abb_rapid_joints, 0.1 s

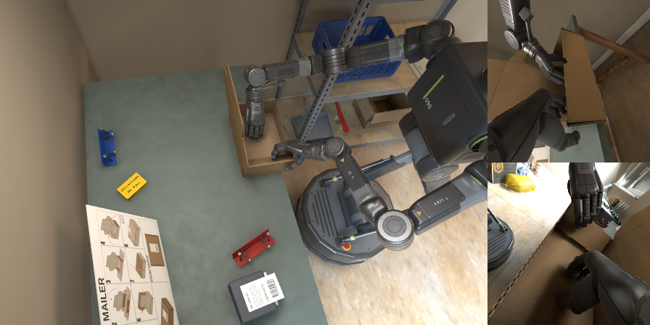R joints 52 20 -33 44 75 -83 -86, 555 -200 817, 0 0 -100, 2 100 0, 37, tips 14 21 124, 21 74 125, 4 74 125, -13 75 122, -28 77 109. L joints 64 21 -95 100 13 -58 29, 493 -21 863, 52 23 -82, -48 87 -6, 46, tips 15 -20 124, 21 -82 125, 4 -80 125, -13 -74 122, -27 -74 109. Torso joints 342. Base. Camera 820 513 1960, -15 -44 -88, -98 15 9
T_ROB_R: MoveAbsJ [52.2,20.2,-33.5,44.0,74.7,-83.1,-85.8], vmax, fine, tool0;
T_ROB_R: g_MoveTo 37.5;
T_ROB_R: Set_thumb [14.0,21.3,123.7];
T_ROB_R: Set_index [20.8,73.9,124.8];
T_ROB_R: Set_middle [4.2,73.7,124.9];
T_ROB_R: Set_ring [-12.6,74.8,121.6];
T_ROB_R: Set_little [-27.7,76.6,109.4];
T_ROB_L: MoveAbsJ [64.4,21.4,-94.9,99.9,12.7,-57.7,29.1], vmax, fine, tool0;
T_ROB_L: g_MoveTo 46.4;
T_ROB_L: Set_thumb [15.1,-19.5,124.3];
T_ROB_L: Set_index [20.7,-82.2,125.4];
T_ROB_L: Set_middle [3.7,-79.7,124.8];
T_ROB_L: Set_ring [-12.6,-73.6,121.8];
T_ROB_L: Set_little [-27.1,-73.5,109.2];
Set_torso [342.2];
Set_base [0.0,0.0,0.0];

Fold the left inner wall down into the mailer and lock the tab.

T_ROB_R: MoveAbsJ [51.8,19.9,-33.6,42.7,74.6,-82.6,-86.8], vmax, fine, tool0;
T_ROB_R: g_MoveTo 38.4;
T_ROB_R: Set_thumb [15.2,20.3,124.1];
T_ROB_R: Set_index [21.3,73.9,125.1];
T_ROB_R: Set_middle [4.2,74.0,125.0];
T_ROB_R: Set_ring [-12.6,74.8,121.5];
T_ROB_R: Set_little [-27.8,77.4,108.7];
T_ROB_L: MoveAbsJ [70.8,19.0,-99.6,92.3,26.6,-50.4,17.9], vmax, fine, tool0;
T_ROB_L: g_MoveTo 42.8;
T_ROB_L: Set_thumb [15.2,-23.5,124.3];
T_ROB_L: Set_index [20.6,-82.4,125.9];
T_ROB_L: Set_middle [3.7,-79.0,124.9];
T_ROB_L: Set_ring [-12.6,-72.8,121.8];
T_ROB_L: Set_little [-27.1,-68.5,109.2];
Set_base [-0.1,0.1,0.0];
